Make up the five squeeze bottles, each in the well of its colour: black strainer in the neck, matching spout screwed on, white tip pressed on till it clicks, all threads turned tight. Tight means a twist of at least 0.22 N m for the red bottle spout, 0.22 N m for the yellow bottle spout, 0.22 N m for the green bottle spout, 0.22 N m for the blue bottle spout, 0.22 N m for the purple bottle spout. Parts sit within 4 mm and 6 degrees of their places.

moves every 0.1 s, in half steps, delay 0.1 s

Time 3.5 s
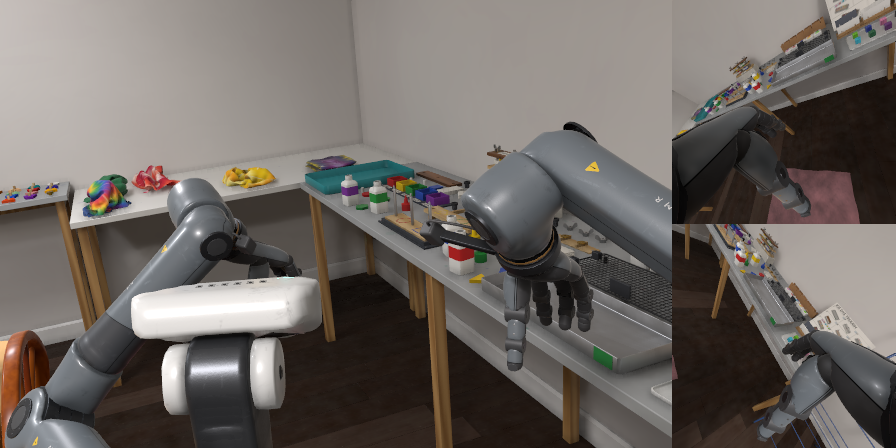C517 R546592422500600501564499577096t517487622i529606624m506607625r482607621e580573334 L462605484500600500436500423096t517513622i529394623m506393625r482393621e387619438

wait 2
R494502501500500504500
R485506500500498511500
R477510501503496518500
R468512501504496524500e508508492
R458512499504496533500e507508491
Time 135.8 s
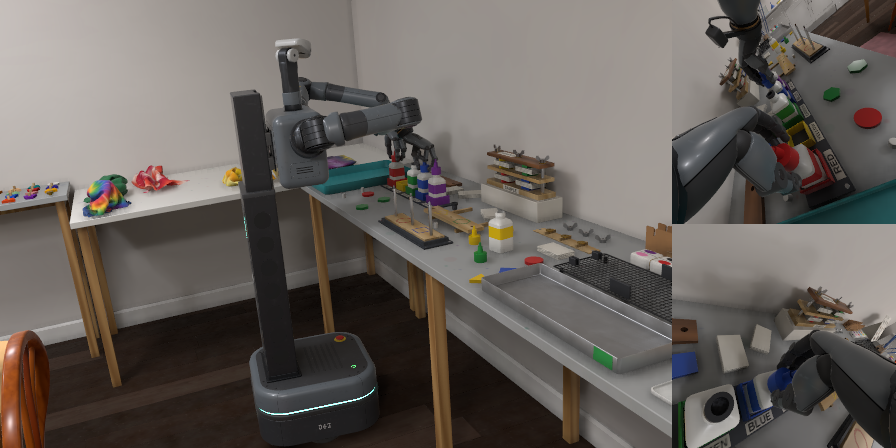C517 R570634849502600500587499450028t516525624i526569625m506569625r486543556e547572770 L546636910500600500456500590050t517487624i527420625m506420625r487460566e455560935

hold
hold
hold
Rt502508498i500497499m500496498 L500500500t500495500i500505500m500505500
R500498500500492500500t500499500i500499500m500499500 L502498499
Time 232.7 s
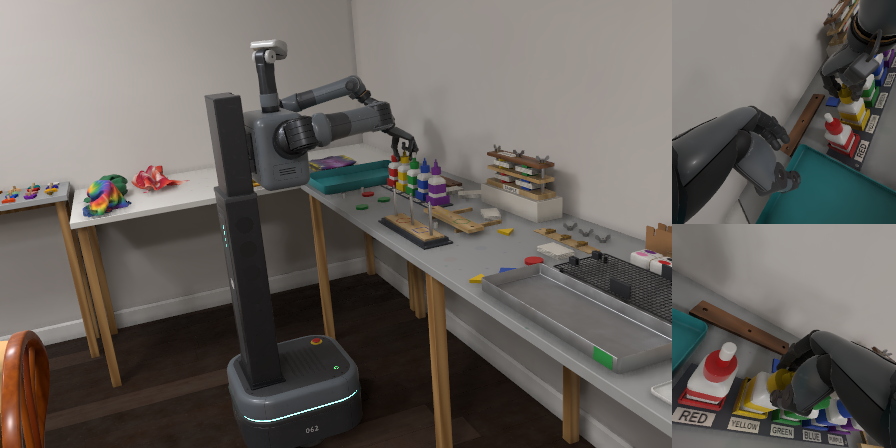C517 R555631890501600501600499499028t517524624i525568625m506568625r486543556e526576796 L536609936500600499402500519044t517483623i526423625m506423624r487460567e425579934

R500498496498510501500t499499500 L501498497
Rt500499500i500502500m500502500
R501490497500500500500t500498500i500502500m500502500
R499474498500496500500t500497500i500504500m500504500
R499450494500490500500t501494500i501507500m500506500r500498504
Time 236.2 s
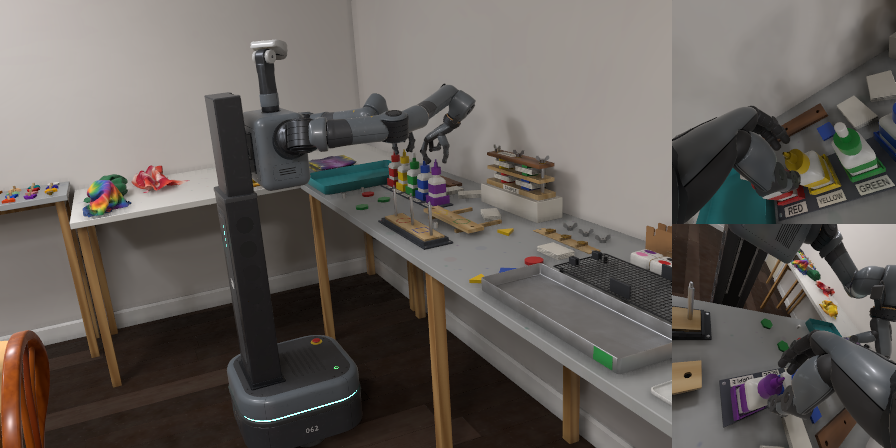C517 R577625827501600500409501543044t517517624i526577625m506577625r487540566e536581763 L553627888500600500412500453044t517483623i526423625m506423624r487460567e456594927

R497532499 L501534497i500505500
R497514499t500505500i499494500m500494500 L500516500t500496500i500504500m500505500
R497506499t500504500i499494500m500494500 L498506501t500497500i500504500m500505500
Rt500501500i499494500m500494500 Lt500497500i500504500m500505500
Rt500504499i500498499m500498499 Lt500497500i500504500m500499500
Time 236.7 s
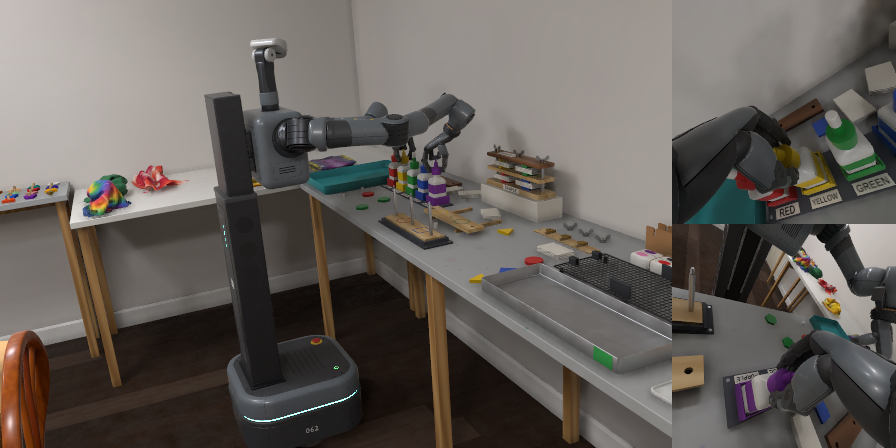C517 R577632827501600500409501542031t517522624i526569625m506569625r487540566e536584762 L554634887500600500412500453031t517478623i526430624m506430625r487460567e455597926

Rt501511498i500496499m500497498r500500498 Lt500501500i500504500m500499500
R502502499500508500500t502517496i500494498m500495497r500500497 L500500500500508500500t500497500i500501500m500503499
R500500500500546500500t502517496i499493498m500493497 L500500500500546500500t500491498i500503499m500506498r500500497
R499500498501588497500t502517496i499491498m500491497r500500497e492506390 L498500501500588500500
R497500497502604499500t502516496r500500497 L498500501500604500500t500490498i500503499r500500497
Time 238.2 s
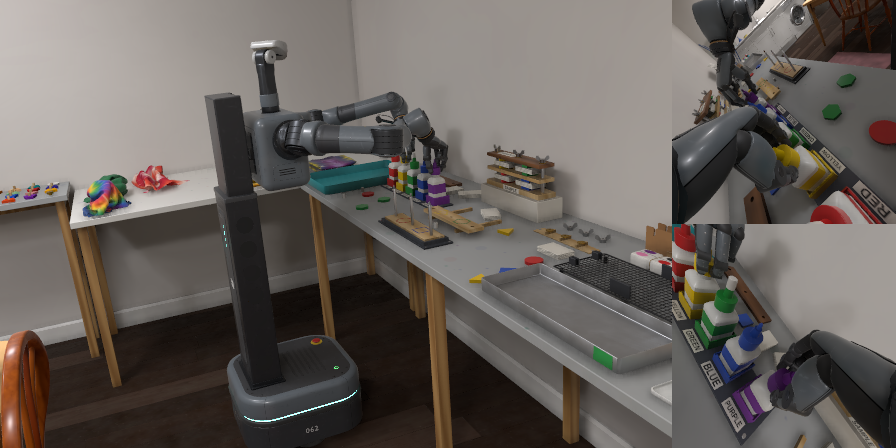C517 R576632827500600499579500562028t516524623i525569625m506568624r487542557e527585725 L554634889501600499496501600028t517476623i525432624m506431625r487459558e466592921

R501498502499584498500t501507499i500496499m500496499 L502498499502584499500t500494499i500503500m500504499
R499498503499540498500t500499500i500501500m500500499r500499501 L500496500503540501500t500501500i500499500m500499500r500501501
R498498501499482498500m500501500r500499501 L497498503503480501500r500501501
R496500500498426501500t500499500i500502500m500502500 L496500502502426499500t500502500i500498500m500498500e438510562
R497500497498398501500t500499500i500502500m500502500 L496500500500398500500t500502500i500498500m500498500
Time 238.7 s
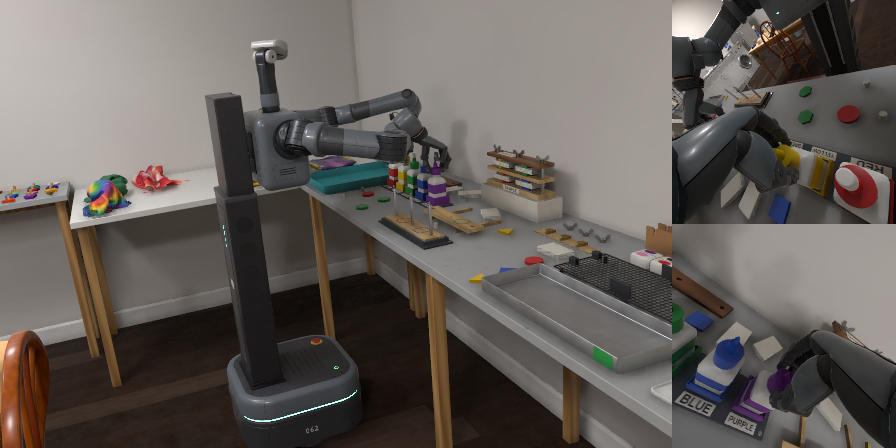C517 R577632827501600500595499532031t516522624i526570625m506569625r487541557e530591732 L555634889501600500529500596031t517478623i526431624m506430625r487459558e479589910

R499498498500396500500t500497500i500503500m500504500e482472460 L496500500500396500500t500503500i500497500m500497500
R501500497500400500500t500493500i501506500m500507500r500499504 L497500499499400498500t500504500i501494500m500495500r500501504
R504498498500404500500t500495500m500505500r500499505e499476498 L499500498497404499500r500501505e420484548
R504498498502408499500t500498500r500499506 L499500498497406499500r500501506
R502498499503408501500i500501500r500500505 L499500498499406498500r500500505
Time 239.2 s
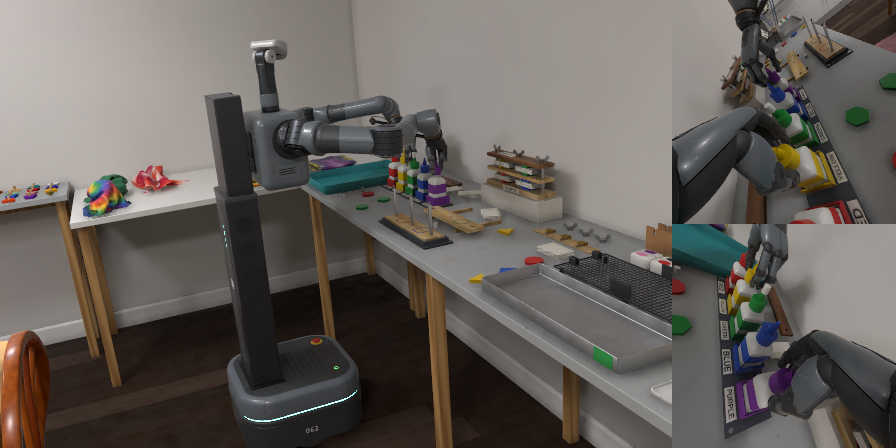C517 R576632827501600499532501595043t516516624i526576625m506576625r487540561e527585725 L554634888500600501442499582041t517482623i526425625m506424625r487460562e457589927

R501500497501406502500r500500504 L500502496499406498500i500499500r500500504
R502498499498402501500r500500503 L500500496499404498500e473522507
R503500501498396501500 L500502496499398498500e494554496
R503500501498390501500 L501502497499392498500
R503500501500388500500e521486624 L502498499499388498500
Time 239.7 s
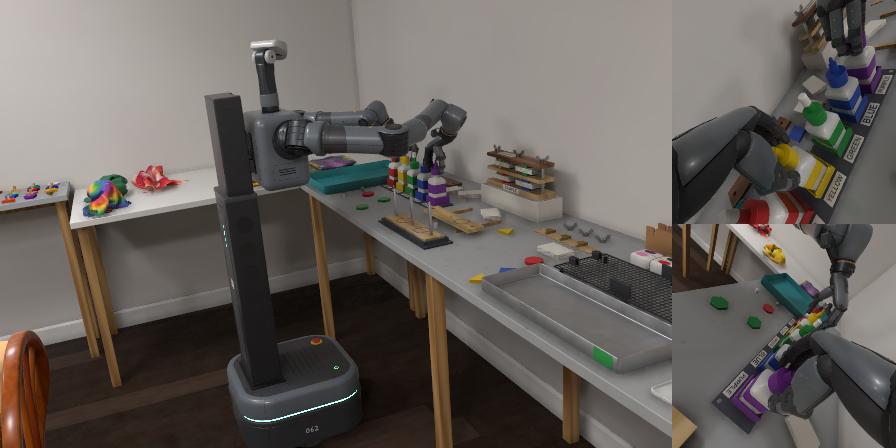C517 R577632826501600500445501583043t516517624i526577625m506576625r487540566e533588740 L554634887499600500400499505042t517483623i526424625m506424625r487460566e448592930

R500500500498404501500t500505500i500495500m500495500 L502496499501404497500t500496500i500504500m500505499
R500496500497446499500i499494500 L502498499502444499500t500495500
R499498498t500505500i499494500m500495500 L500498500i500505500m500505500
Rt500504500i499494500m500495500 L497498499t500496500i500504500m500504500
R499502498497518499500t500504500i499494500m500495500 L497500499502518499500t500497500i500504500m500504500
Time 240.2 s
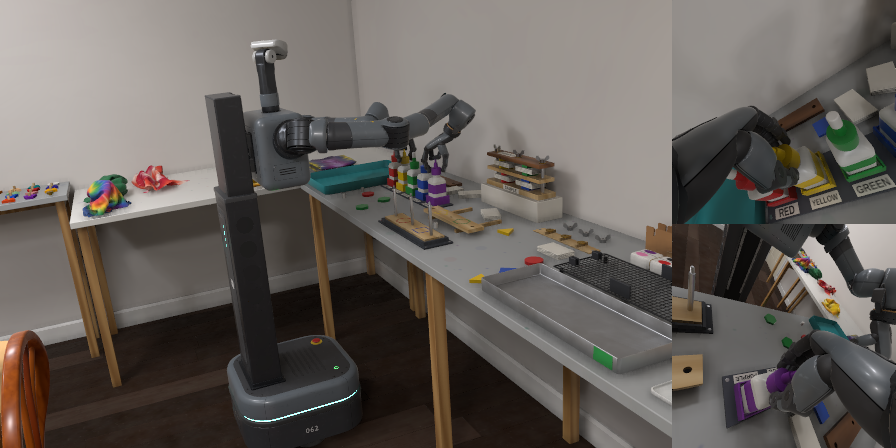C517 R577632827501600500409501542033t516522624i526571625m506571625r487540567e536586761 L554634887500600499412500452033t517478623i526428624m506429624r487460566e456597926

R500502500499560498500t501500500i500498500m500495500e498504429 L498502501500562500500t500497500i500504500m500505500
R499502498500594500500t501505499i500497499m500499499 L498502501501596502500t500502500i500504500m500499500
R497502497502604499500t502511497i500495498m500497498r500500498 L497500499500604500500t500496499i500502499m500501499
R497500497502602499500t502517496i499492498m500495498r500500497e473492392 L497500499499602498500t500489498i500504499m500503499r500500497
R497498499503602501500m500493498 L499498503499600498500t501483496i500505498m500507497
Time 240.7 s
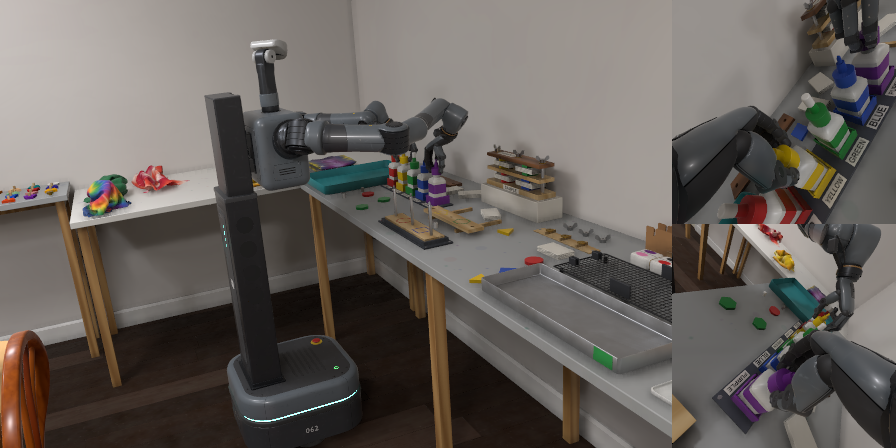C517 R577632826502600499463502593028t516524623i525568625m506569624r487540565e532586738 L554634887500600500403499526029t518477623i525432624m506430624r487460566e447592930

R498500501503600501500t502515497i499491498r500500497 L502498504500600500500t500485497m500508498r500500497
R498502501502596499500r500500497 L501498502498596501500t500486497i500506499m500509497r500500497
R499500503502592499500 L502498499498592501500r500500497
R497500503502592499500r500500497 L503498501500592500500
R497500503502596499500e497542497 L503498501500598500500r500500497
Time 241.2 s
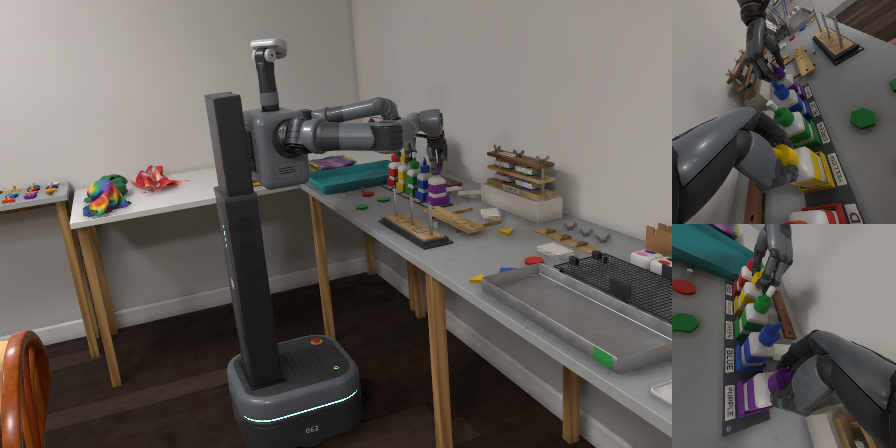C517 R576632827500600499548501588028t516524623i525568625m506569624r487540561e527582724 L554634888500600500457500590027t518475623i525432624m506430624r487460561e459592925

R499500503501604497500 L501500502500604500500e591494443
R501500502501612497500r500501498 L502500499500610500500e598476429
R501498502501606497500t502511497i499493498m500495498 L503498501503606501500t500490498i500504499m500507498r500499499
R501498502501568497500t501504499i500498499m500498499r500500499 L500498500503570501500t500497500i500501500m500502500r500500501
R500496500500518500500t500499500i500501500m500501500r500499501 L499496498501518502500t500501500i500499500m500499500
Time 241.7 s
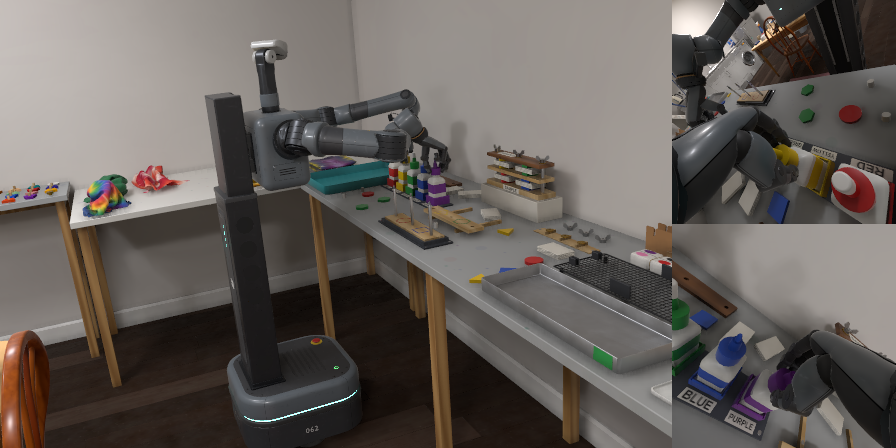C517 R576632827501600500597499523028t516524623i525568625m506569624r487541558e530590731 L555634889501600500539500592028t518475623i525432624m506430625r487459559e478589912

R497498499498458501500t500499500i500502500 L496498502503456501500t500501500i500499500m500499500
R496500500498412501500t500498500i500502500m500502500 L496500502502412499500t500501500i500498500m500498500e424512572
R497500499499396498500t500498500i500502500m500503500 L494500502500396500500t500502500i500497500m500498500
R499498498500398500500t500495500i501506500m500506500r500500502e486470469 L496500500497398499500t500505500i501494500m500494500r500500501
R503500497500402500500t500495500m500506500r500500504 L499500498497400499500t500505500r500500504
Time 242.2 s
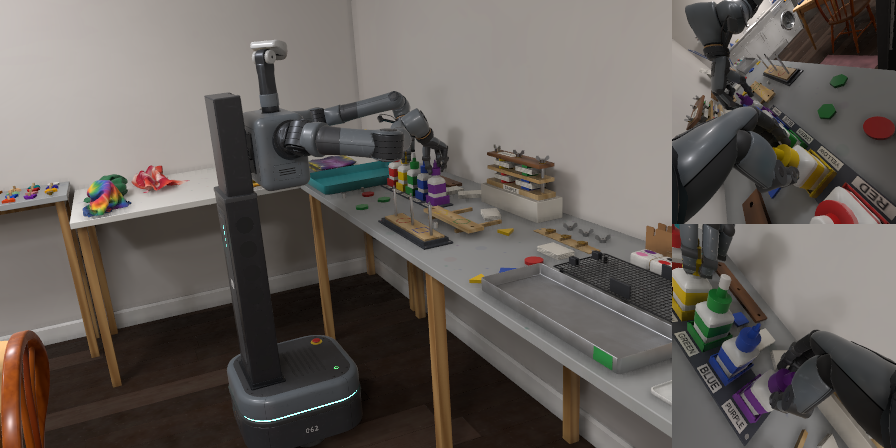C517 R576633827501600499571500571034t516521623i526571625m506572624r487540559e527588726 L554634889500600501484499599033t518478624i526429625m506427625r487460560e468590920

R503498497502404499500m500504500r500500505 L499500498499404498500i500496500m500497500r500500505
R503500497500406500500t501499500r500500505 L501502497500406500500t499502500i500498500r500500505
R504498498500408500500 L501502497500406500500
R502500499501406502500r500500502 L500500496499406498500i500499500r500500502
R502500499501400502500 L498500496499402498500e480530504
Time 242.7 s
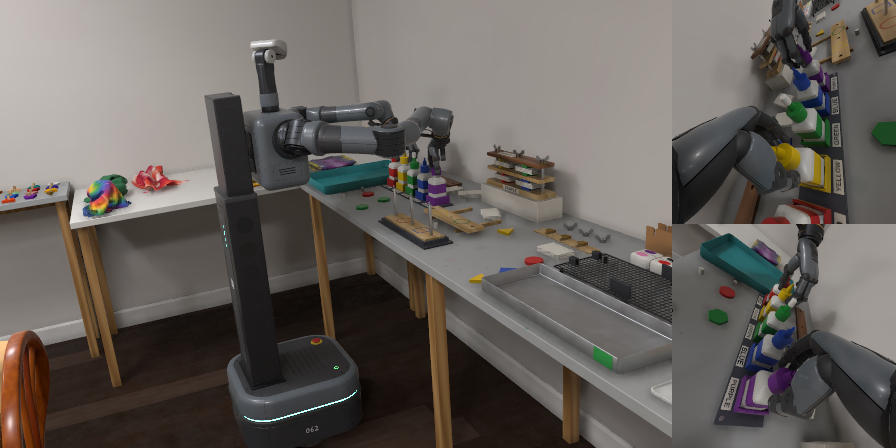C517 R577632826502600499491501600043t517517623i526577625m506577624r487540566e529586729 L554634888499600501414499551042t517483624i526424624m506423625r487460566e450588930

R503498501498394501500r500500501 L499500498499396498500e501552493
R501500502497390499500e527490617 L502502499499390498500
R501500502497388499500t500501500i500499500m500499500 L504498498499388498500t500499500i500501500m500502500
R500500500498420501500t500505500i500495500m500495500 L501498497501418497500t500495500i500504500m500506500
R500498500498464501500 L500498500502464499500
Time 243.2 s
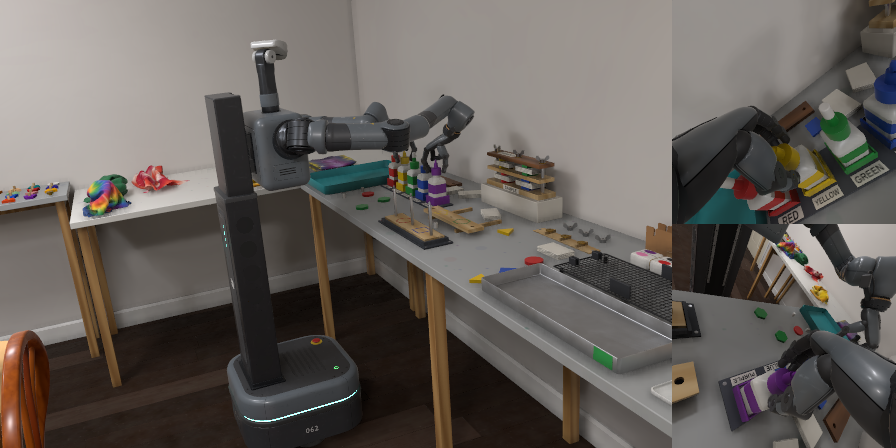C517 R577632827501600501413500549042t517518623i526576625m506576624r487540567e536587756 L554634887500600499409499460042t517482624i526424624m506424625r487460566e453596928

Ri499495500m500495500 Lt500495500i500504500m500506500
Rt500503500i499495500m500495500 Lt500496500i500504500m500506500
Rt500503500i499495500m500495500 Lt500496500i500504500m500506500
Rt500500501i499494500m500495500 L500502500t500501500i500504500m500501499
Rt500501500i500498500m500499500 Li500504500
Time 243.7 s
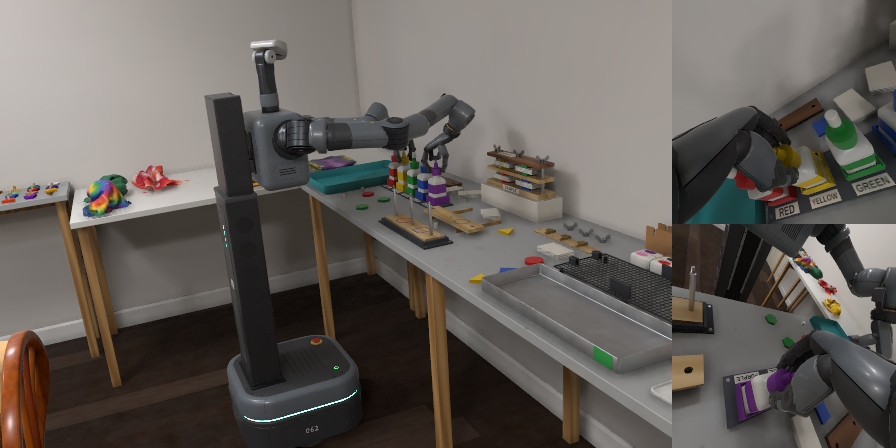C517 R577632827501600500409501542031t517522624i526569625m506569625r487540567e536586762 L554634887500600500412500452030t517478624i526430624m506431626r487460566e456597926

Rt501508499i500497499m500498499r500500498 Lt500497499i500499500m500503499
R501502497t501516496i500495498m500496498r500500497 Lt501490499i500501500m500506499r500500499
Rt501517496i499493498m500494498 Lt501486497i500503499m500508498r500500497
Rt501517496i499490498m500492498r500500497 Li500505499
R500500500500514500500t501515497r500500497e502492484 L500500500500514500500i500506499r500500497
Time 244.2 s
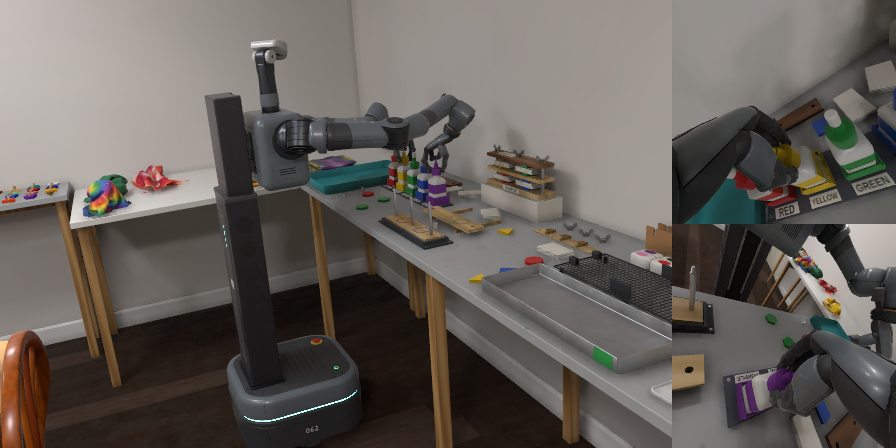C517 R577632826501600500409501542029t517524623i526569625m506569625r487540564e536586762 L554634887500600500412500452028t517476624i526431625m506432625r487460565e456597926

R500502500500556500500 L500500500500556500500t501488498m500509498r500500497
R499502498499592498500m500492497r500500497 L498500501500592500500
R498502496502604499500 L497498499500604500500t501487497m500509497r500500497
R499502498502602499500 L498500501500602500500t500485496i499507498m500509496r500500497e481460512
R500502500502602499500t503517496i499492498r500501498 L501502502500600500500t500484496m500510496
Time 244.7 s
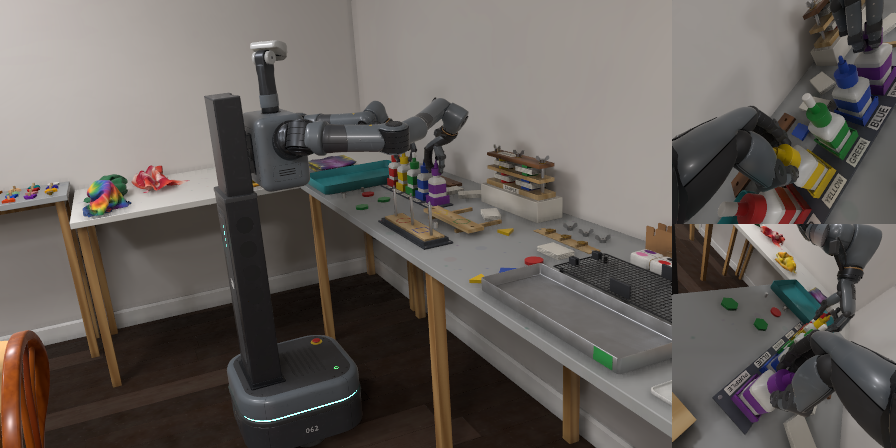C517 R577632826502600499453502588028t516523624i525567625m506568624r487540560e534586743 L553634887500600500401499515028t517476624i525431625m506432625r487460560e448594930

R500502500502602499500 L502502504498600501500r500499498
R498502501502598499500 L501500502498596501500r500499498
R498502501502592499500r500501498 L501500502497592499500
R496502502502590499500 L501500502500592500500
R496502502502596499500 L501500502500596500500r500499499
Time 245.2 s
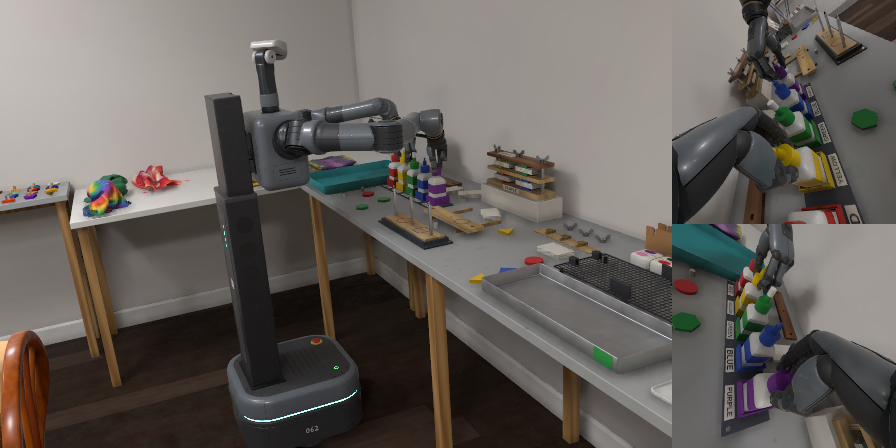C517 R576632827501600498539501592028t516523624i525567625m506568624r487541557e528582725 L554634888500600500448500585027t517476624i525432624m506433625r487459557e455592928

R500502500502604499500e504560514 L502500499500604500500e593490442
R501502502502610499500 L502500499502610499500
R503502501501610497500t503513497i499494498m500494498r500501500 L504500500502608499500t500487497i500505499m500508498r500499500
R501500502499574498500t501505499i500498499m500498499 L503500501503572501500t500495499i500502499m500503499r500500501
R498498501499526498500t500499500i500501500m500501500r500499500 L500498500503524501500t500501500i500499500m500499500r500501500
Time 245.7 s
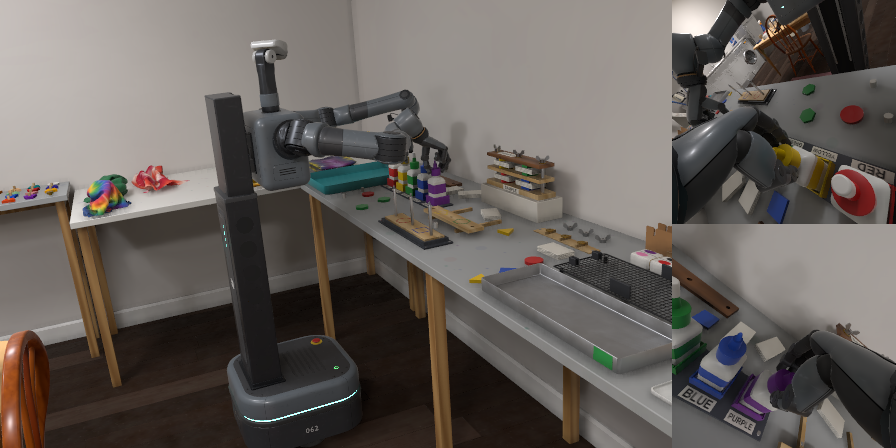C517 R577632827501600500598499520029t516523623i525568625m506568624r486542557e530592733 L555634888501600499541500591028t517476624i525431624m506432625r486457557e480589909

R498500501497464499500t500499500i500501500m500501500r500499500 L496498502503464501500t500501500i500499500r500501500e470502531
R497500499498414501500t500498500i500502500m500502500 L496500502502416499500t500502500i500498500m500498500
R497500499500396500500t500498500i500502500m500502500 L496500502500396500500t500502500i500498500m500498500e407512577
R499500498500396500500t500495500i501506500m500505500r500500501e488462466 L498500501497394499500t500505500i500495500m500494500r500500501
R501498497500402500500i501507500m500506500r500499505 L500500500497400499500t500505500i500495500m500493499r500501505e414490557
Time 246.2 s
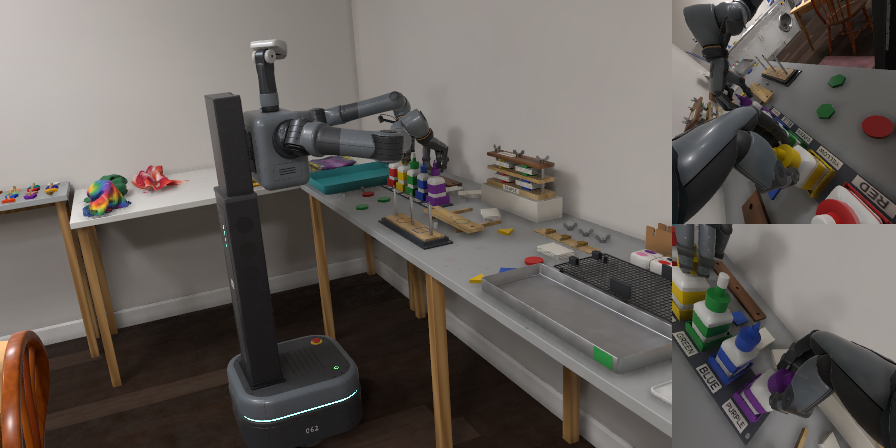C517 R576633827501600498565501576036t516519624i526571625m506572624r487541557e527587725 L554634888500600501477499597035t517480624i526428624m506428625r487458557e464591923

R506496498502406499500t501497500 L499500498499404498500t500503500m500495499r500502506
R504496498502408499500r500499506 L499500498499406498500i500498500r500502506
R501498497500406500500t501500500r500500506 L498500496499406498500r500500505
R502498499500404500500 L500500496499406498500r500500504e463496514
R503500501501400502500r500500503 L500500496499402498500e477536503
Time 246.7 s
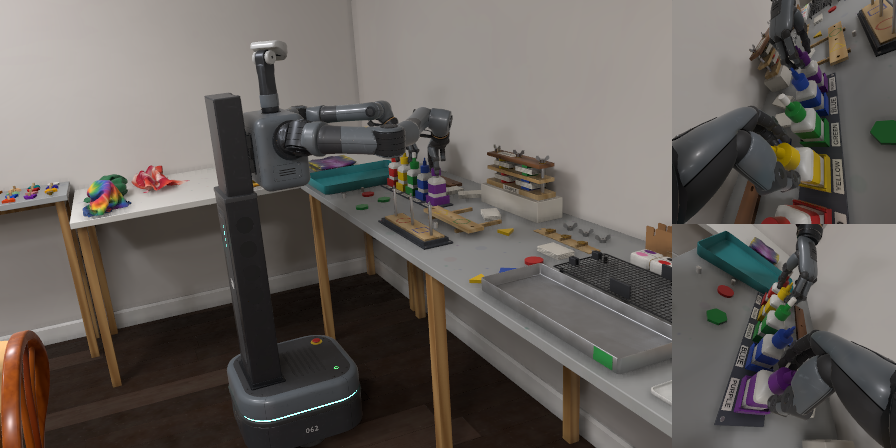C517 R576633826502600499493501600044t517517624i526577625m506577624r487540565e529586729 L554634888499600501415499553043t517483624i526424624m506423624r487460565e450587930

R503500501498396501500 L500502496499396498500e499558492
R503502501498390501500 L501500497499390498500
R503500501498388501500t500501500i500499500e520484631 L502498499499388498500t500499500
R500498500498414501500t500505500i500495500m500495500 L502498499501416497500t500495500i500504500m500504500
R502494499497460499500 L502498499502460499500
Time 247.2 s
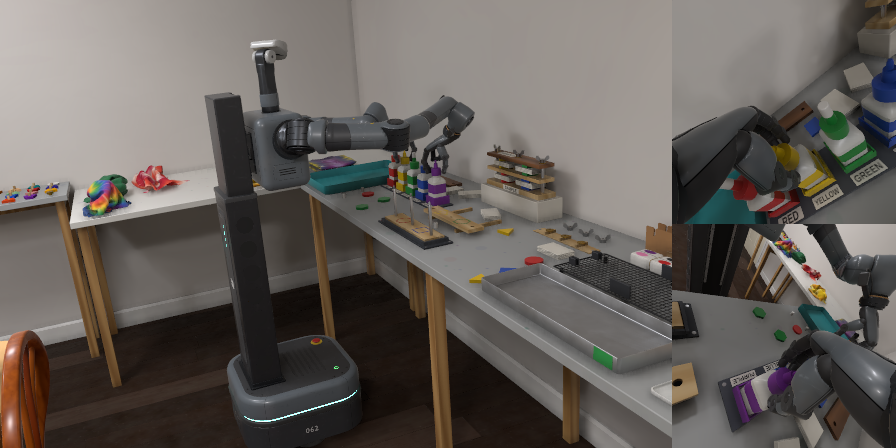C517 R577633827501600501414500550043t517517624i526577625m506577624r487540566e536586755 L554635887500600499408500461042t517483624i526424624m506423624r487460566e452597928

Rt500505500i500495500 Lt500495500i500504500m500504500
R498502496t500504500i500495500m500495500 Lt500496500i500504500m500504500
R499502498499530498500t500504500i500495500m500495500 L498500501500530500500t500496500i500504500m500504500
R500502500500574500500t500504500i500495500m500495500 L498502501500574500500t500496500i500504500m500504500e456476524
R499500498500602500500t500501500i500499500m500499500 L498502501500600500500t500499500i500499500m500499500
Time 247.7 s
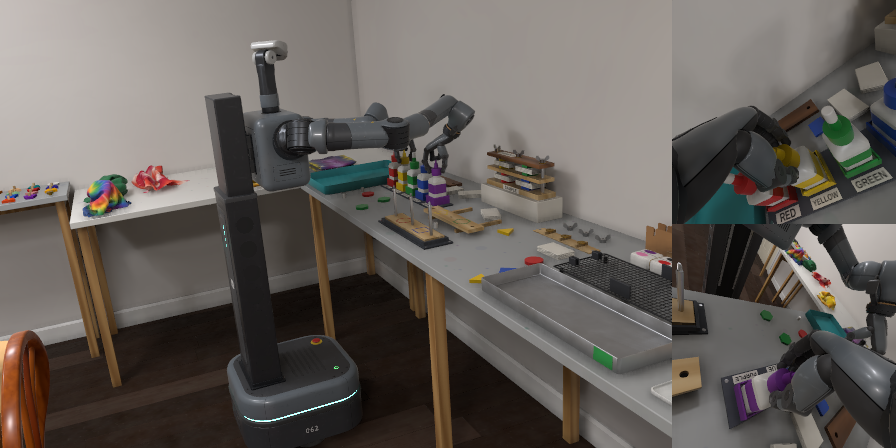C517 R577633827502600500417502555030t517522624i526569625m506569625r487540566e536586759 L554634887500600499406500466031t517477624i526430625m506429624r487460566e454598927

R497500497502606499500t501507498i500497499m500498499r500500499 L497500499502604499500t500494498i500503499m500502499r500499499
R497500499502602499500t502514497i500495498m500495498r500500497 L499500503500602500500t500488497i500506499m500505499r500500497e487466510
R498500501503600501500t502516496i499493498m500493497 L500500504500600500500t500485496i499508498m500508498
R498500501504600498500r500500497 L500498504500598500500r500500497
R496500502504596498500t502515496i499491498m500492497r500500497 L501498502497596499500t500486497i499508499m500508498r500500497
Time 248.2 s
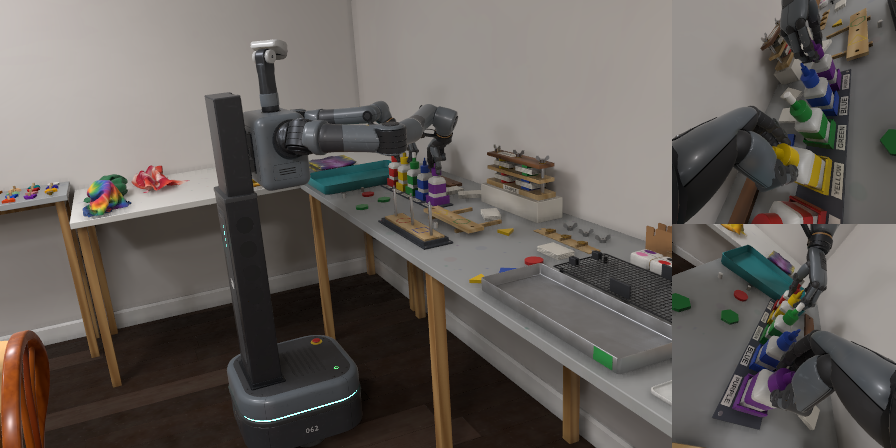C517 R577633826501600498505502600028t516525623i526569624m506569624r487540564e529584728 L554635888500600501422499562028t517475623i526431624m506430624r487460563e450591929

R496498502504590498500t502515497m500492498 L501498502497592499500r500500497
R497500503502590499500r500500497 L503498501500592500500r500500497
R498500505502598499500e501548506 L501500502503600501500r500500497
R500500504502608499500i499492498r500500497 L501500502501606502500e595486437
R501500502502614499500 L503500501501612502500t501485496r500499498
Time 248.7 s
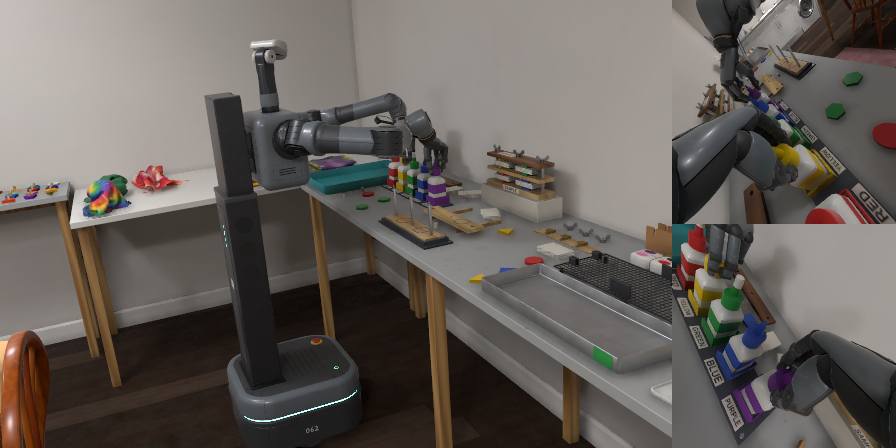C517 R576633827501600499581500559028t516524623i525568624m506569624r487540560e528589726 L554635889500600500500500600028t517475623i525431625m506430625r487460559e470592919

R501498502502598499500t502509498i500495499m500496498 L502498499502598499500t500491498i500504499m500504499
R500496500501554497500t500502500i500499500m500499500r500500501 L500498500502554499500t500499500i500501500m500501500r500500501
R497498499499500498500t500499500i500501500m500501500 L499498503503498501500t500501500i500499500m500499500e500494500
R496500502498442501500t500499500i500501500m500501500 L496500502503442501500t500502500i500499500m500499500e455502548
R497500499498404501500t500498500i500502500m500502500r500500501 L496500502503406501500t500502500i500498500m500498500
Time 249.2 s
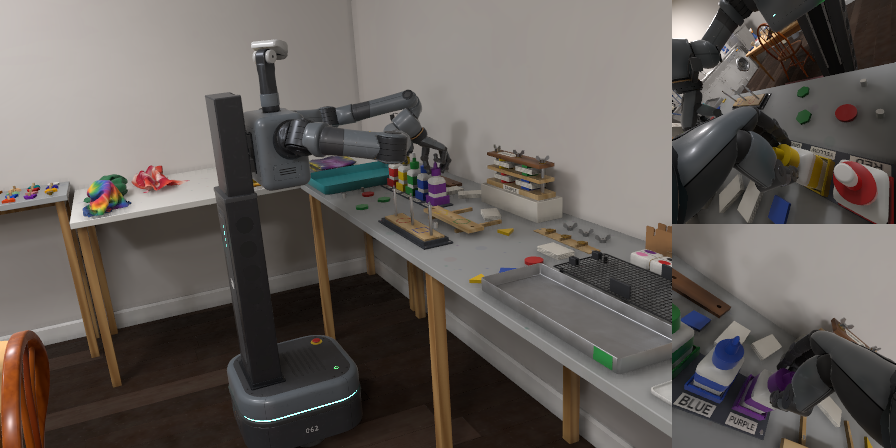C517 R576633827501600500596499528031t516523624i526570625m506570625r487540559e530591733 L555635888501600500534500594031t517477624i526430625m506429625r487460559e480589910

R498500496500394500500t500498500i500503500m500503500 L496500502500396500500t500502500i500497500m500497500
R501500497500398500500t500494500i501506500m500507500r500500502e488468472 L497500499497398499500t500505500i501493500m500494500r500500502
R502498499500404500500m500506500r500500504 L499500498497402499500t500505500r500500505
R503496497500408500500t501497500m500503500r500500505 L501500497499406498500i500496500m500498500r500500506
R501500497501408502500r500500505 L499502498500406500500
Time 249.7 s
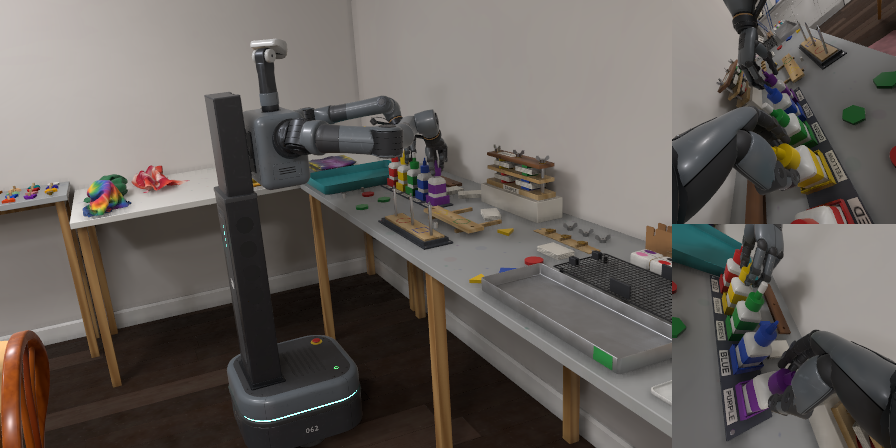C517 R576633827502600498529501596043t516517624i526576625m506577625r487540563e528585725 L554635888500600500439499579043t517482624i526423625m506423625r487460564e455589928

R504498498501406502500 L499500498499406498500r500500503
R502500499500402500500 L500500496499404498500e468506512
R502500499500398500500 L500500496499402498500e487544499
R503500501498394501500 L501500497499394498500
R503500501498390501500e524486620 L502500499499388498500
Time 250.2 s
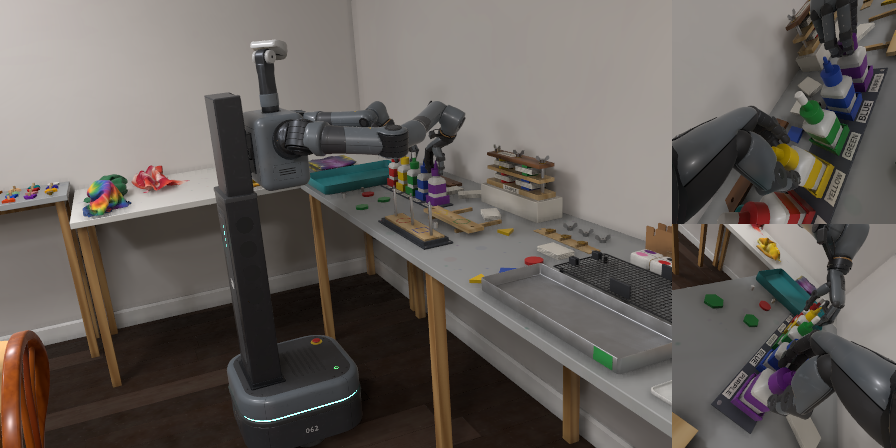C517 R577633826502600500450501586043t517517624i526576625m506576625r487540566e533588738 L554635887499600499401499511043t517483624i526423625m506424625r487460566e448591930

R501500502498394501500t500503500i500497500m500497500 L502498499502394499500t500497500i500504500m500504500
R500496500498432501500t500506500i500495500m500495500 L502496499502432499500t500495500i499506500m500506500
R499498498497474499500m500495500 L500496500502474499500t500495500i499506500m500506500
R500500496t500505500i500495500m500495500 Lt500495500i499507500m500506500
R499500498497508499500t500504500i500495500m500495500 L499500498500508500500t500496500i499507499m500506499
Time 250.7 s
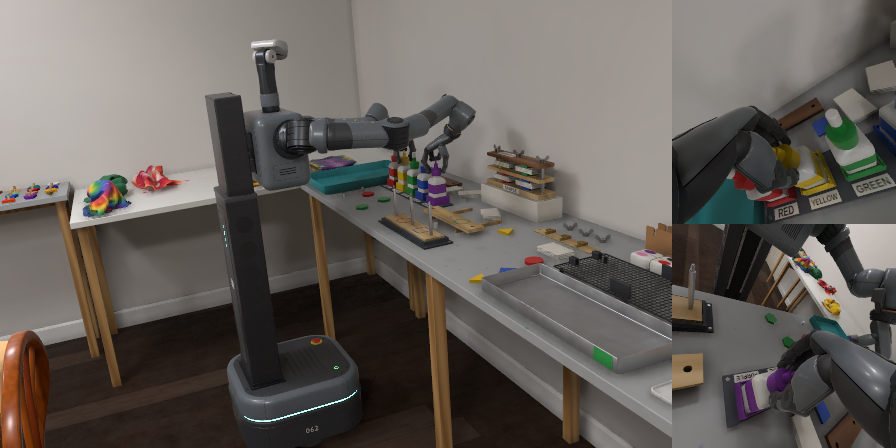C517 R577633827501600501409501542033t517522624i526572625m506572625r487540566e536586761 L554635888500600499412500452033t517479624i526429625m506429625r487460566e455598926

R500502500498548501500t500499500i500495500m500495500 L500502500501548502500t500501500i499507499m500502499
R500502500500588500500t500503499i500499499m500499499e491504395 L498502501501588502500t500497499i500502499m500502499
R497500497502604499500t501510498i500497499m500497498r500500498 L496502500500604500500t500490498i500504499m500504499r500500498
R497500497502602499500t502517497i500496499m500495498r500500497 L496500502499602498500t501483496i500506498m500506498r500500497e476466515
R497500499502602499500t502517496i500494499m500493498 L499500503499600498500t501483496i499508498m500507497
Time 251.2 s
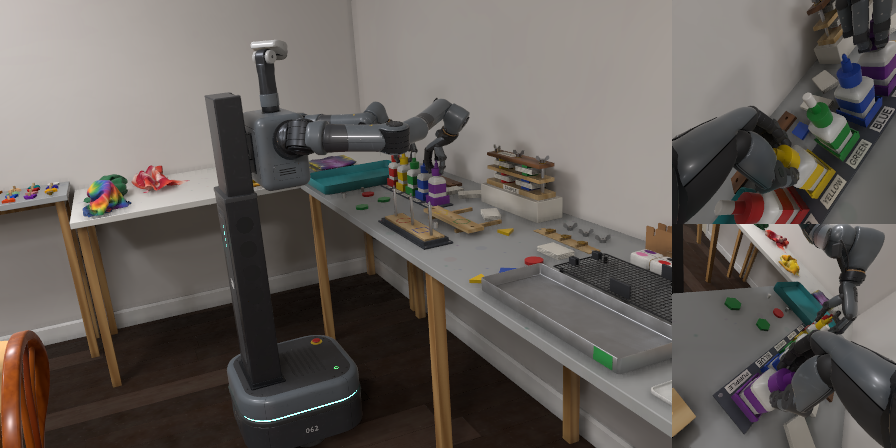C517 R577633826501600499450502587029t516524623i526569624m506570624r487540565e534587744 L554635887499600500401499511029t517478623i525432625m506432625r487460566e449594930

R498500501502602499500i499492498m500491497r500500497 L501500506500600500500m500508497r500500497
R497500503502598499500m500490497r500500497 L500498504500598500500r500500497
R497500503504592500500 L500498500498592501500
R497500503504590498500r500500497 L500498500498590501500m500508498r500500497
R497500503502594499500 L501500502500596500500
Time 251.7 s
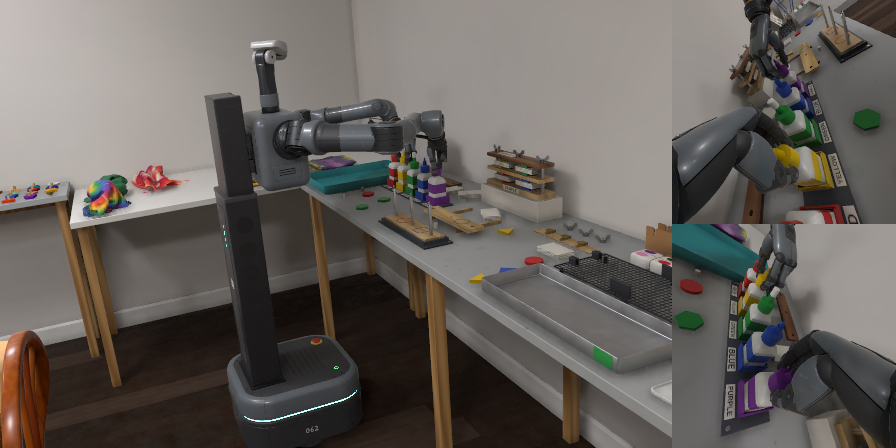C517 R576633827501600499536501593028t517525623i526569624m506569624r487540561e528583726 L554635888500600500445500583028t517477623i525432624m506432624r487460561e454592928

R499498503502602499500e503552512 L503500501500604500500
R499498503502610499500r500501498 L503500501500608500500r500499498e595480433
R501500502502614499500 L503500501503612501500
R502498499501582497500 L502498499503582501500
R500498500499536498500r500501499 Lt500485497r500499498
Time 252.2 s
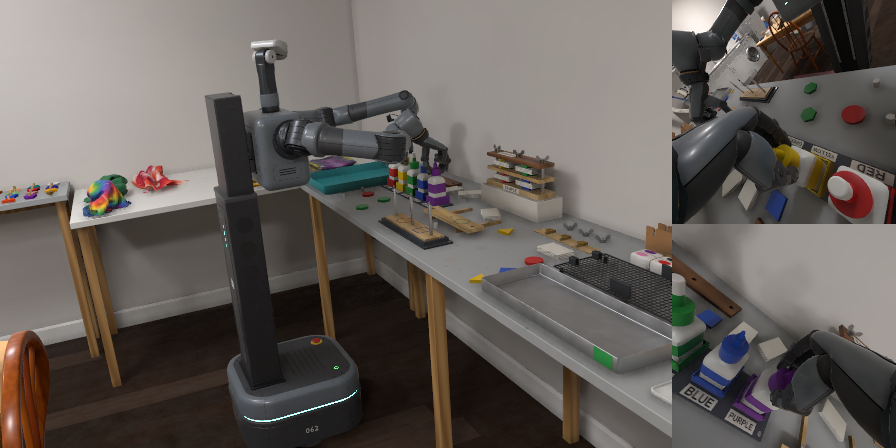C517 R576633828501600500597499526028t517525623i526569624m506569624r487541558e529591730 L555635889501600499536500593028t517477623i525432624m506432625r487459558e477590913

L498498501502508499500
L497498503
R498500501
L500500500
L501500497
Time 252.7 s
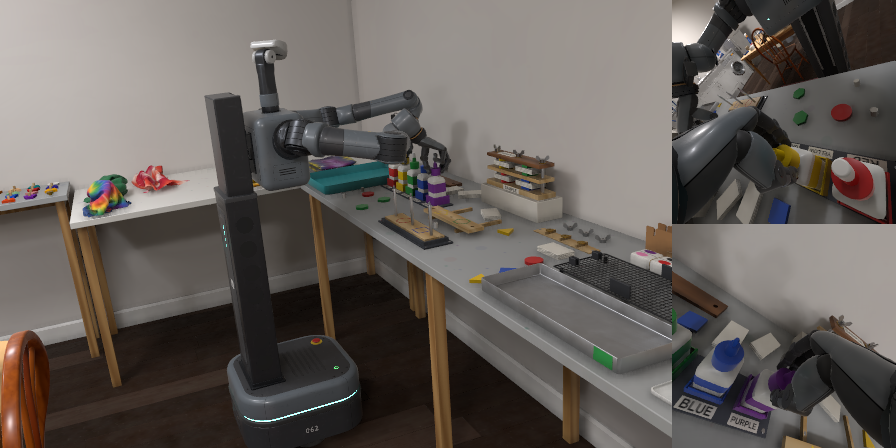C517 R576633827501600500598499518028t517525623i526569624m506569625r487542557e530592734 L554635889501600500543500590028t517477623i525433624m506432625r487458556e481589909

L501500497
L501500497
hold
hold
Rt502514497i499493499m500492498r500501499 Lt501486497m500507498r500499500
R500498500500494500500t501506499i500497500m500496499 L498498501500492500500t500494499i500503499m500503499
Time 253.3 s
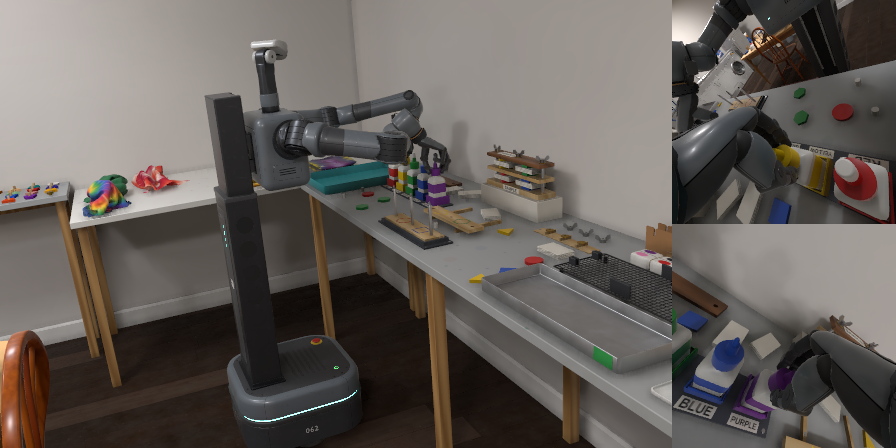C517 R576633827501600500598499518028t517525623i526569624m506569625r487542557e531592734 L555635888501600500543500590028t517477623i525433624m506432625r487458556e481589908

R499500498500454500500t500499500i500501500m500501500r500499500 L498498501500454500500t500501500i500499500m500499500r500501500e463504540
R498500496498412501500r500499501 L496500502500412500500t500501500r500501500
R498498496500396500500t499499500i500502500m500502500 L494500501500396500500t501502500i500498500m500498500
R498498501500398500500t499498500i500502500m500502500e487470471 L496498500497398499500t501502500i500497500m500498500e407504567
R502500499500402500500t499496500i500504500m500504500 L498498501497402499500t500504500i500496500m500496500
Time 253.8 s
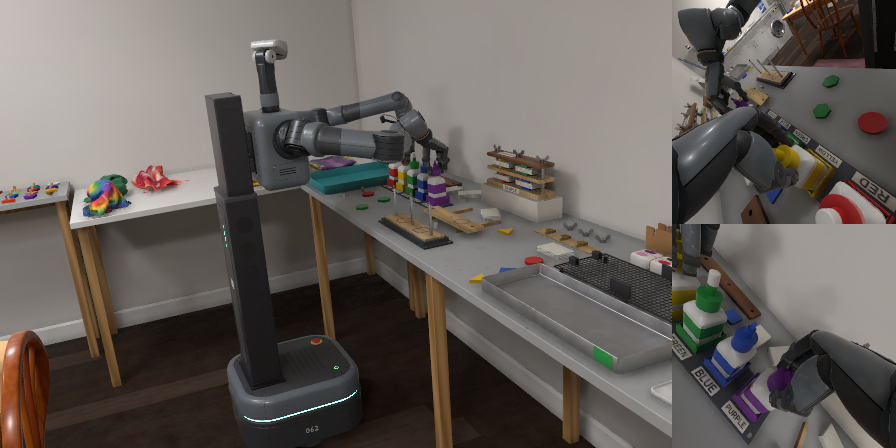C517 R576633827501600499577500564032t517523624i526571625m506571625r487542557e527589726 L554635888500600501493499600032t516479623i526431625m506430625r487458556e468591920

R504498498501406502500t500494500i500505500m500506500r500499504 L500500500497406499500t500504500i501493500m500494499r500501504
R504498498501408502500t500496500m500504500r500499505 L499502498499408498500r500500506
R503498497500408500500r500498506 L500502496500408500500r500500507
R501500497500406500500i500501500r500499505 L500500496499406498500m500499500r500501506
R502500499501400502500r500500504 L500500496499402498500r500501505e477534503
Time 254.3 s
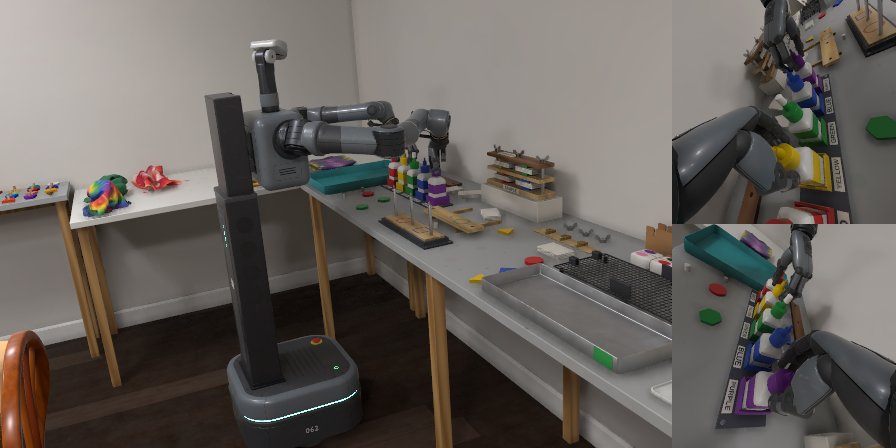C517 R577633827501600499500501600042t516518624i526576625m506576625r487541562e529586729 L554635888499600501419499558043t517483623i526424624m506424624r487459562e450588930

R503500501500394500500 L499500498499394498500e500558491
R501500502498390501500 L502502499497388499500
R501500502498388501500t500501500i500499500m500498500r500500501e520480631 L503500501499388498500t500499500i500501500m500501500
R500498500498418501500t500505500i500495500m500494500 L502498499502418499500t500495500i500505500m500505500
R502496499497464499500 L500498500503464501500
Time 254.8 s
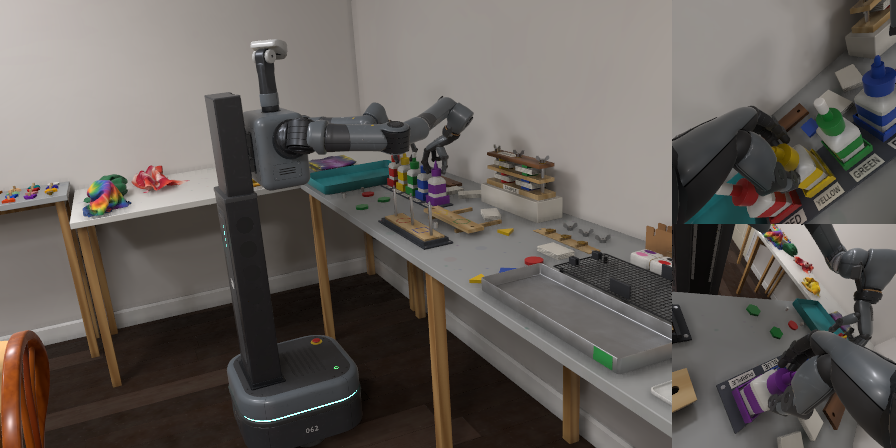C517 R577633827501600501413500549041t516518623i526576625m506576625r487540566e536586760 L554635887500600499408500460043t517483623i526424624m506424624r487460567e455599926

Rt500505500i500495500m500494500 L500498500501492502500t500495500i500504500m500505500
R498500496497502499500t500504500i500495500m500494500 Lt500496500i500504500m500505500
R499502498499534498500t500504500i500495500m500494500 L499500498500534500500t500496500i500504500m500505500e479488511
R500504500499580498500t501500500i500499500m500499500 L498502501500580500500t500496500i500504500m500505500
R498502496500602500500t501507498i500498499m500497498r500500499 L496502502500602500500t500501500i500502500m500499500
